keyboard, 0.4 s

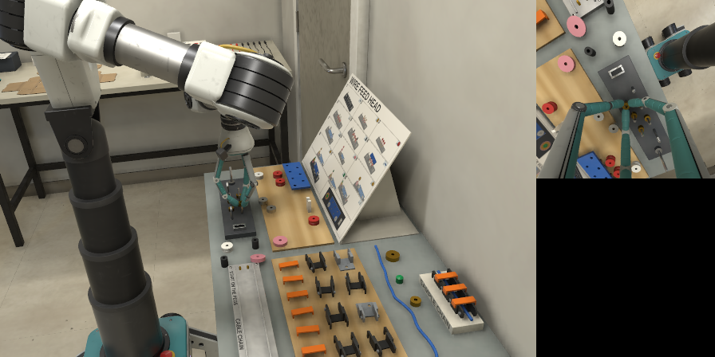R -103 663 1081, 0 100 -1, -66 0 75, 9, tips 0 -10 199, 10 6 199, -9 6 199. Camera 715, -3 49 87, 100 5 0

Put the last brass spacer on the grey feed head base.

> f9 x9 index 1 -1 0
